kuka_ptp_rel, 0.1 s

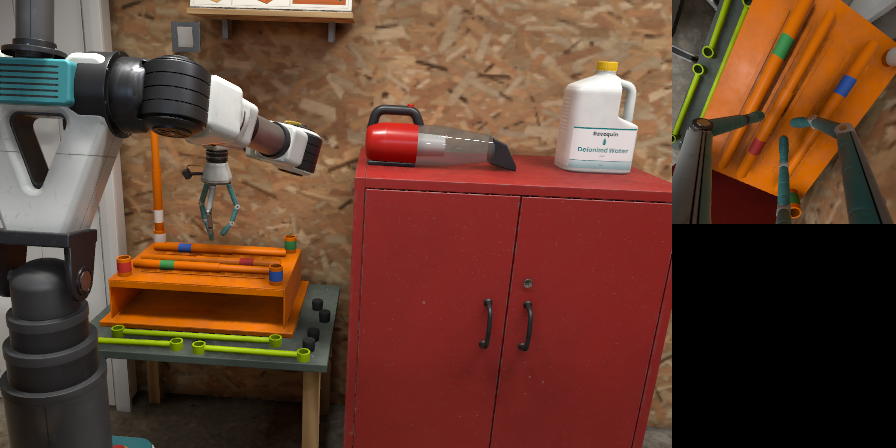R joints 79 28 -76 89 71 -91 59, 687 -93 675, 1 4 -100, 100 -1 1, 38, tips 0 -40 199, 16 9 199, -16 9 199. Torso joints 204. Base. Camera -821 -520 1154, 96 6 -28, 7 -100 3

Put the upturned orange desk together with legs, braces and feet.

PTP_REL {A1 -0.28, A2 -0.12, A3 -0.08, A4 -0.28, A5 -0.26, A6 0.28, A7 -0.13}
GRIP(37.7)
